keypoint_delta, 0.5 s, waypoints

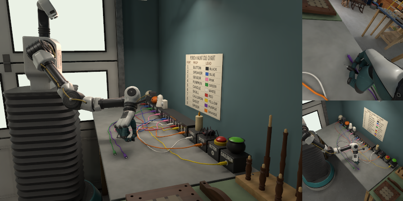R -95 373 970, 21 97 -11, -54 2 -84, 1, tips 17 35 106, 19 57 108, 7 45 62, -10 43 56, -22 42 51. Base. Camera 419, 0 19 98, 100 2 0

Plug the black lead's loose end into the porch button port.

R495498499499501504505501511t501505498i501495497m500500500r500500500l500500500 B500500500
